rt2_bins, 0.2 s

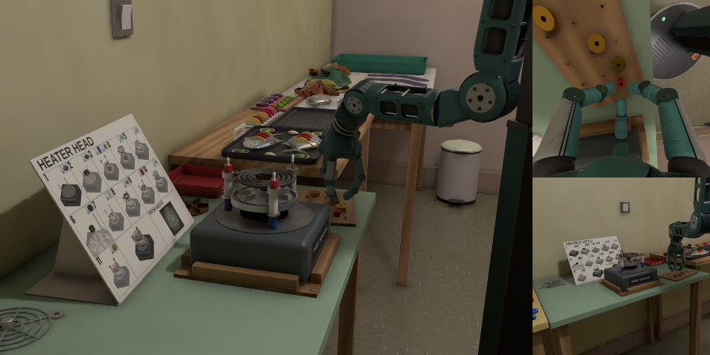R 216 -317 63, 0 0 -100, -12 99 0, 23, tips 0 -20 152, 17 10 152, -17 10 153. Base. Camera 908 832 517, -39 -87 -30, -91 40 1

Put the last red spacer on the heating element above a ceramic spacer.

0 128 129 111 128 128 128 216 128 128 128 128 128 128 128 128 128 128 128 128
